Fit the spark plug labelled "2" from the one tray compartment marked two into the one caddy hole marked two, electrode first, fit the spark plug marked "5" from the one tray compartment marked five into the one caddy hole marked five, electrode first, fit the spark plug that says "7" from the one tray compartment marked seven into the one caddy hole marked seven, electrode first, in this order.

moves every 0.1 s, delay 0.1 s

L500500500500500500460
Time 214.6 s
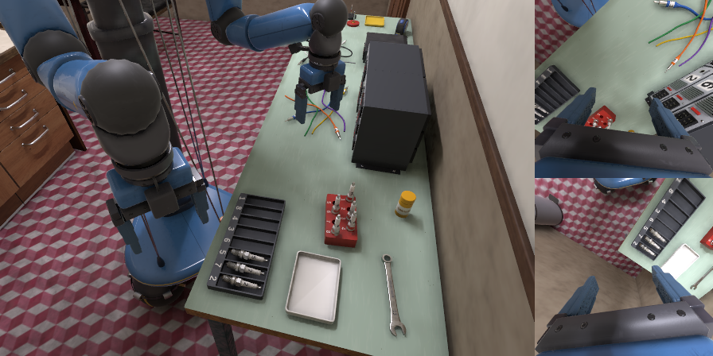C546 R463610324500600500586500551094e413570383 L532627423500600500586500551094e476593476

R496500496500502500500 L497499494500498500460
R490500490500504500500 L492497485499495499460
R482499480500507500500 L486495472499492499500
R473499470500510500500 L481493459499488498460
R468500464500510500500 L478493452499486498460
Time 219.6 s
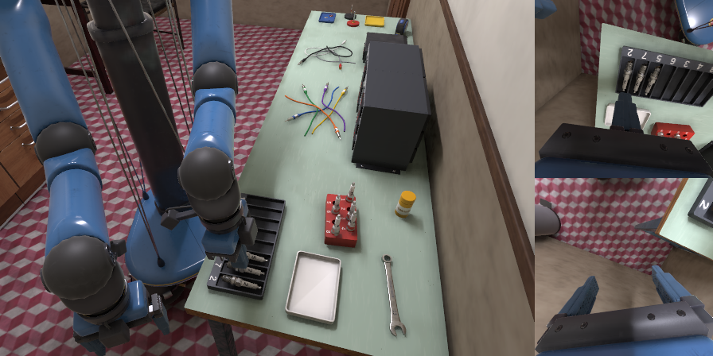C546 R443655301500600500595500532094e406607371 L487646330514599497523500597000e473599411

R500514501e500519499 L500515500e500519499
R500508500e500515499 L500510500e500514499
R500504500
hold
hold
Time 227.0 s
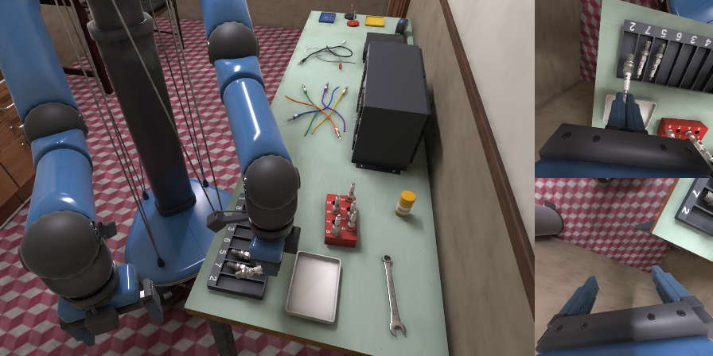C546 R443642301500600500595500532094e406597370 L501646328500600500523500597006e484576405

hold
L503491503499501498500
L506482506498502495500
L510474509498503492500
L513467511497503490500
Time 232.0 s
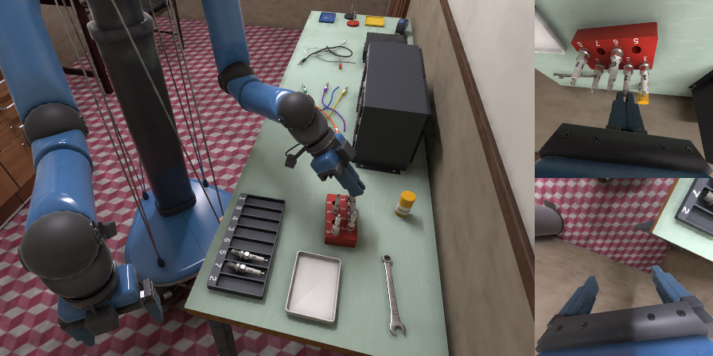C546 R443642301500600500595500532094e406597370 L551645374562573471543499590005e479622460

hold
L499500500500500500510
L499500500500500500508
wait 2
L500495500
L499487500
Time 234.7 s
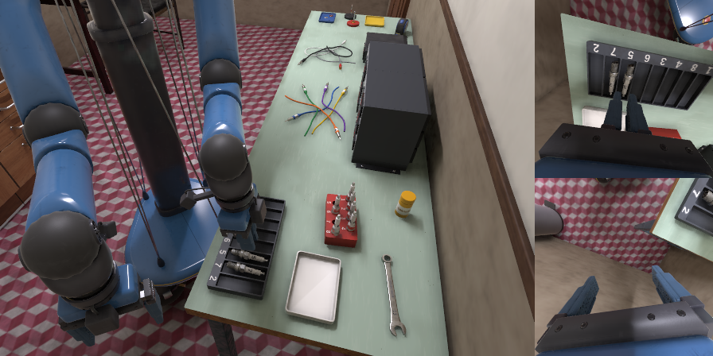C546 R443642301500600500595500532094e406597370 L491651345513599497523500597013e474605426

L495505502500500500487
L488511505
L482516507500501499500
L479519507
L483520506500501500500
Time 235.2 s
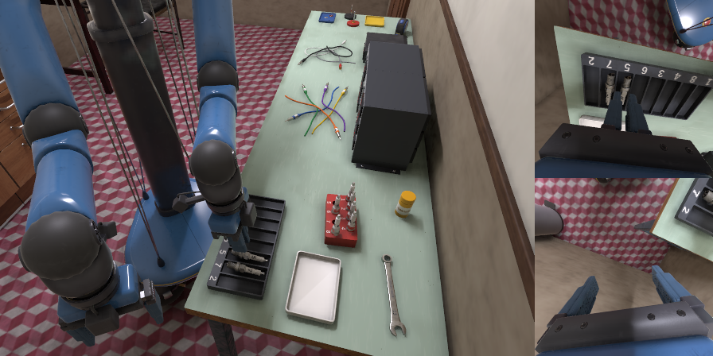C546 R443642301500600500595500532094e406597370 L485657347514599497523500597009e472607428

L489518504
L495513502
L499508501
hold
L501501500
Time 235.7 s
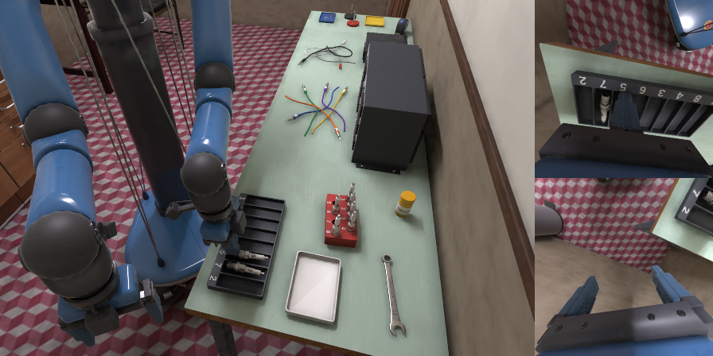C546 R443642301500600500595500532094e406597370 L481664349514599497524500597000e469609430

L503501500
L506500499
L507500499
L507500498
L504498499
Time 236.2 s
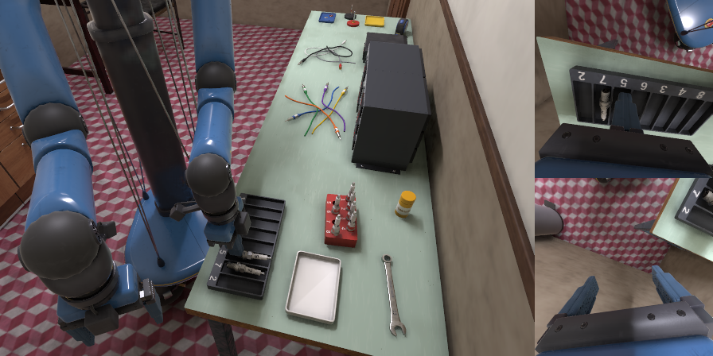C546 R443642301500600500595500532094e406597370 L483664348514599497524500597000e470608430

L502494500
L507490498500500501500
L515490496500500502500
L524494495501500504500
L530499493502500506500
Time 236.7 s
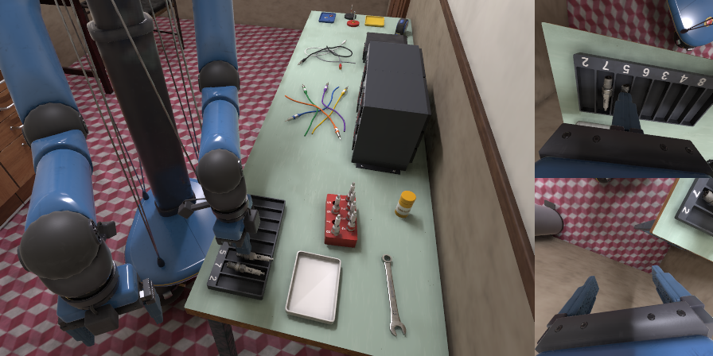C546 R443642301500600500595500532094e406597370 L489661347511599497524500597000e472607429

L532501492502500506500
L530501493501500506500
L523501495501500505500
L516500497501500503500
L508499498
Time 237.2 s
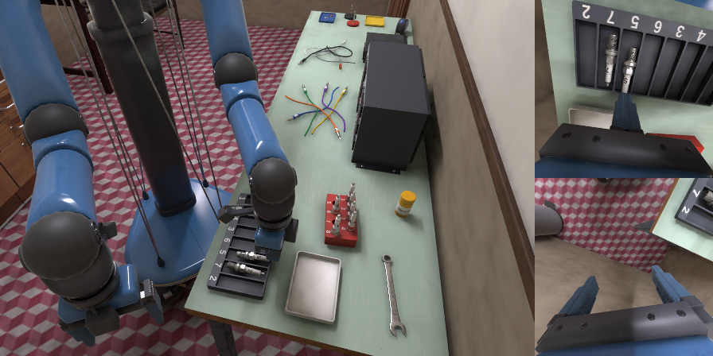C546 R443642301500600500595500532094e406597370 L504662343501600501524499597000e483599421

hold
hold
L499500500499500500516
hold
L500500501500500500500
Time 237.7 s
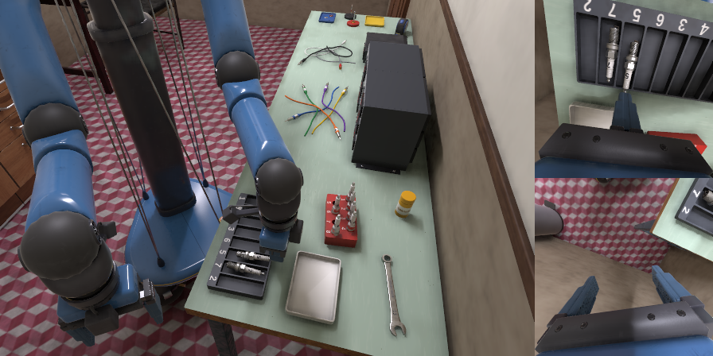C546 R443642301500600500595500532094e406597370 L505662343500600500524500597000e484597420

hold
L500499500
hold
L500500500
L500504500
L500507499
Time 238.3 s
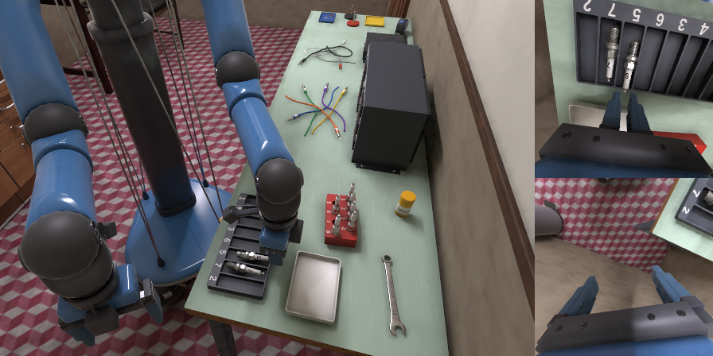C546 R443642301500600500595500532094e406597370 L505662343500600500524500597016e484597420

L500507499
L500506500
hold
hold
hold
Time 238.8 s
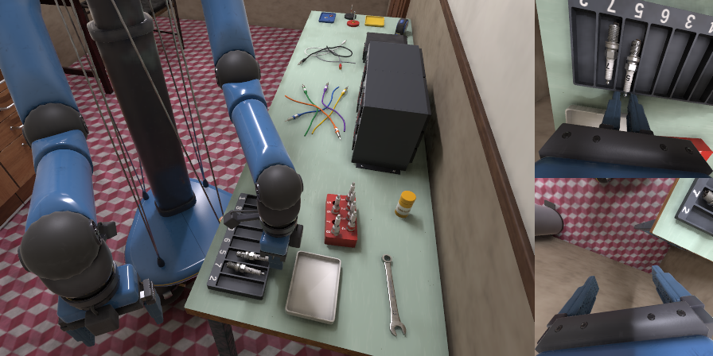C546 R443642301500600500595500532094e406597370 L505665343500600500524500597016e484597419

L500500500499501500497
L500500500499501500496
L500500501500500500500
hold
hold
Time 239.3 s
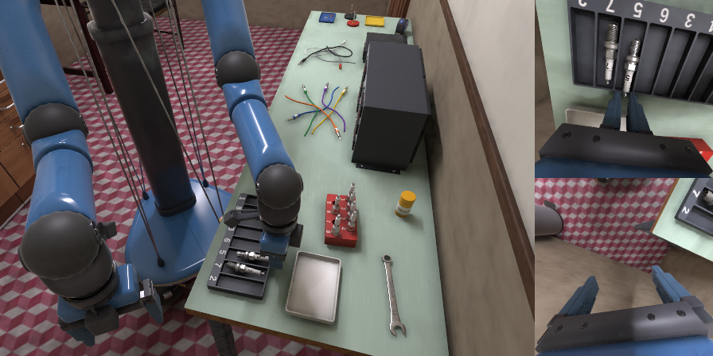C546 R443642301500600500595500532094e406597370 L505665343500600499525500597012e484597420

L500499500500500500497
hold
L500500500500500500497
L500500500
hold
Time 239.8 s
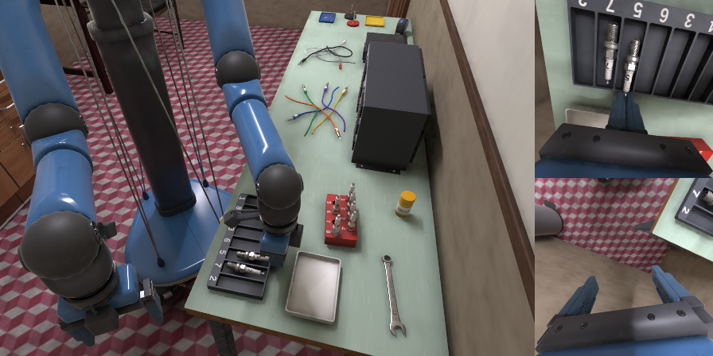C546 R443642301500600500595500532094e406597370 L505665343500600500525500597005e484597420

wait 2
L500500500500500500509
L500499500
L499494500
L498487501500500499500
L498478501499500497500
L497472501499500495509
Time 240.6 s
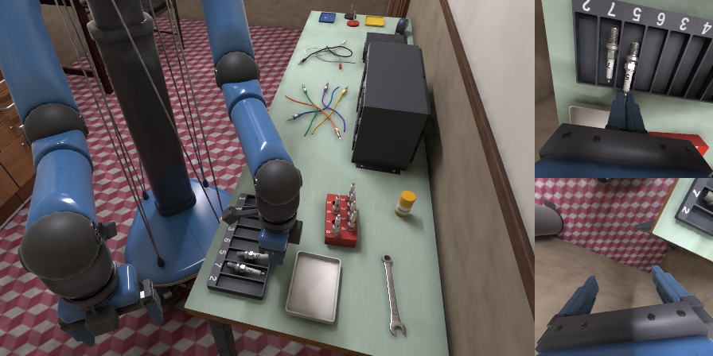C546 R443642301500600500595500532094e406597370 L505661343501600499525500597006e484598420

L497468501499500493500
L498467502498501492500
L501462503497503491500
L505458505496505490500
L509454507495508490500
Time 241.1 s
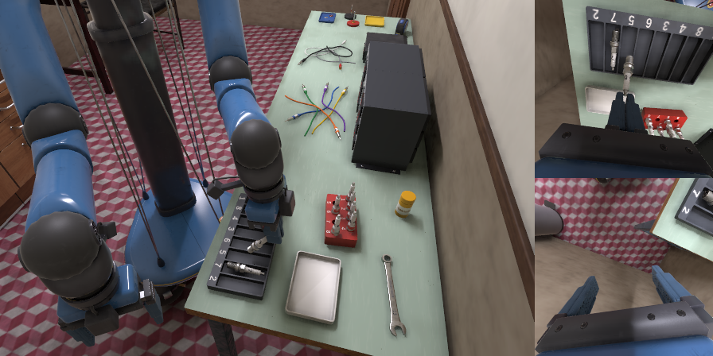C546 R443642301500600500595500532094e406597370 L504642344516598494528502596006e480602423

L513454511495510489500
L521462518495510488500
L529472524495510488500
L534485530495509489500
L538495534496508490500
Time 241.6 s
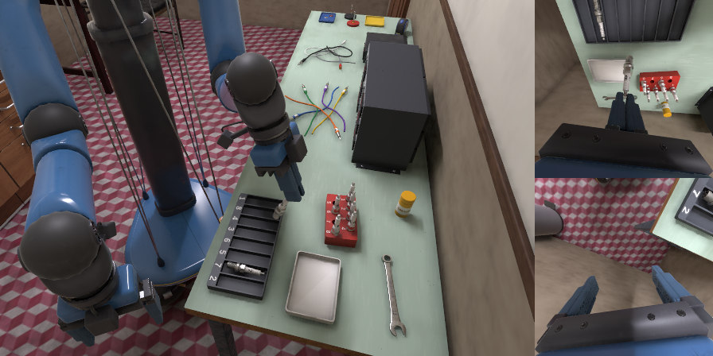C546 R443642301500600500595500532094e406597370 L515622353534592479546504589006e479608431

L539500535496508491500
L538501534496508491500
L537501534496508491500
L535500533496508491500
L527500526496506493500
